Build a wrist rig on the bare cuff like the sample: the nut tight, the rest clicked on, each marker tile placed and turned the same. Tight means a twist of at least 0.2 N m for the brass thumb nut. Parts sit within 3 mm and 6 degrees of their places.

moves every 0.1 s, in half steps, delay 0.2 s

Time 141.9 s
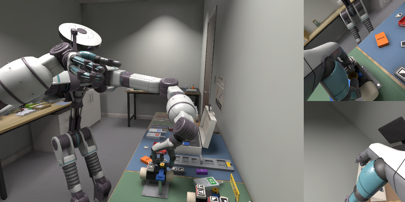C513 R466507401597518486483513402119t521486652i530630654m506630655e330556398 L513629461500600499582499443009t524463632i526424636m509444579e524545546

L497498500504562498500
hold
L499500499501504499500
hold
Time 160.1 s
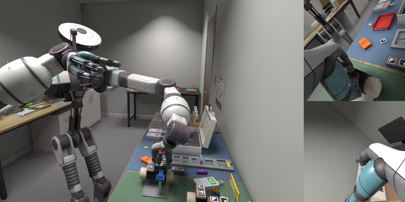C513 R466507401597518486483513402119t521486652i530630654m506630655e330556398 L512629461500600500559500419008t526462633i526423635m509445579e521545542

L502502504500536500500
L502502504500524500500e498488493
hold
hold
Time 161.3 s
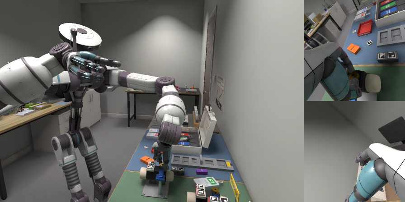C513 R466507401597518486483513402119t521486652i530630654m506630655e330556398 L512629462501600500535500406009t526463633i526423635m509444579e520542539

L499502501501524501500
L500502503501524501500
L500502503500522500500
L500502503500516500500
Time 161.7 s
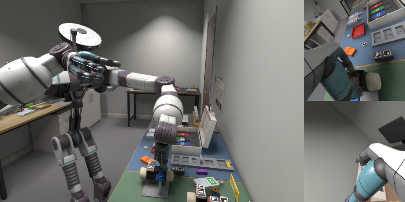C513 R466507401597518486483513402119t521486652i530630654m506630655e330556398 L512629462500600500522500402009t527463633i526423635m509444579e520542538

hold
hold
L501502501501508499500
L501502501501514499500
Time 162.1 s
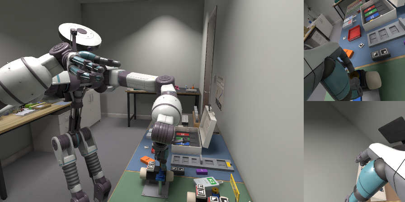C513 R466507401597518486483513402119t521486652i530630654m506630655e330556398 L512629462500600500516500401009t528463633i526423635m509444579e520541538

L501502501500518500500e497488495
L501502501501516501500
L501502501501512501500t497477488i505523486
hold
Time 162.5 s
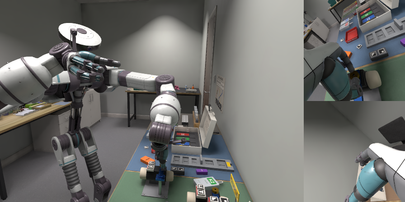C513 R466507401597518486483513402119t521486652i530630654m506630655e330556398 L512629462501600500508500400009t529462633i526423636m509444579e519539537

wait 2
Lt498483492i504518490
Lt498494497i501507497
Lt500501500i499500500
Li499499500
Lt500501500i500499500
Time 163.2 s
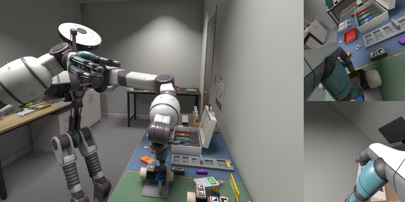C513 R466507401597518486483513402119t521486652i530630654m506630655e330556398 L512629462500600501506501400009t529463633i526423636m509444579e519539537

Lt500501500i500499500
L500502500t500503500i500497500
Lt498507500i499492499m500501504
Lt496507500m500502508
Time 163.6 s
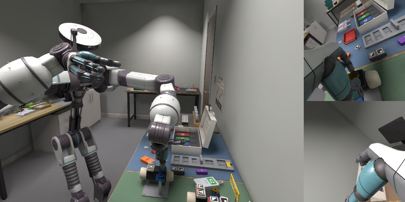C513 R466507401597518486483513402119t521486652i530630654m506630655e330556398 L512629462500600501505501400013t529466633i526420636m509444579e519539537

Lt496502500i499497499m500502509
Lm500500508
L500494500t499498500i500501500m500500506
L500486500t499499500
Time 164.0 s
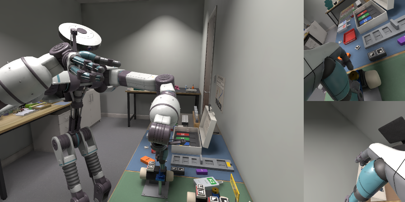C513 R466507401597518486483513402119t521486652i530630654m506630655e330556398 L512629462500600501505501400020t525471633i525414635m509446589e519539537

L501482501m500500502
L502480504499496499500t500502500i500498500
L505472515494486495500t500506500i499494500
L512464526490474494500i499494500
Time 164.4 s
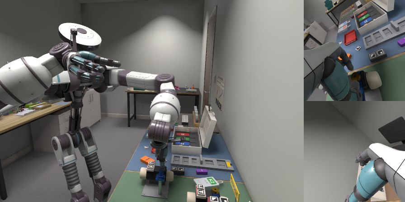C513 R466507401597518486483513402119t521486652i530630654m506630655e330556398 L512625463501600500507500400021t524471633i525413635m509446592e520538538

L517464539487468494500e535474566
L521470548484464494500e537476576
L522478551484464494500
L522482551486462495500
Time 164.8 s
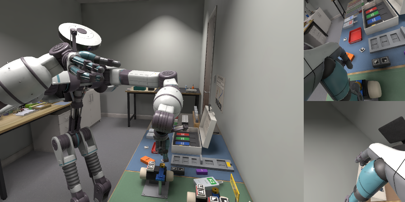C513 R466507401597518486483513402119t521486652i530630654m506630655e330556398 L515619469507599492526490404028t524475633i524408635m509446592e527533551

L519488554486462495500
L520490555486464495500
L520490555484464497500e523492595
L519492557484464497500e519492594
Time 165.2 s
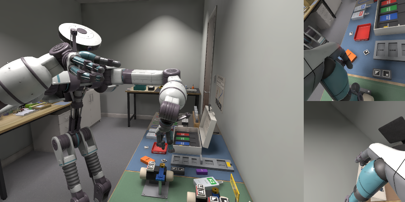C513 R466507401597518486484513402119t521486652i530630654m506630655e330556398 L520616480515597484549478416028t524475633i524408635m509446592e533532569

L519494557484462497500e514496595
L518496556484464500500e510502597
L518496556484464500500e507502597
L516498557486464501500e503504596
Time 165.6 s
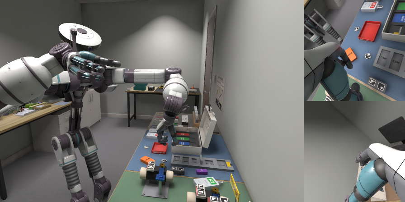C513 R466507401597518486484513402119t521486652i530630654m506630655e330556398 L524615491523595478569468435028t524475633i524408635m509446592e536531589

L515500556486464501500
L515498556486464501500
L515502556485464502500
L515500556486464504500
